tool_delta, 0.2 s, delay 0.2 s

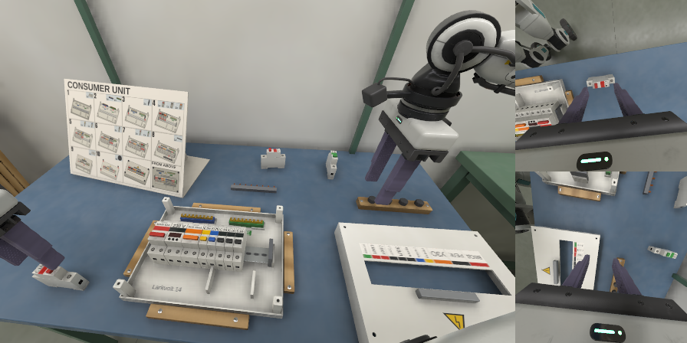R 250 309 299, 0 100 0, 9 0 100, 55. L -402 366 174, 0 100 0, -99 0 11, 61. Base. Camera 473, 0 67 75, 100 0 0

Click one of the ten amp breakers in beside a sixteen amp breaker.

R500500500 L501499535499499500500 B500500500
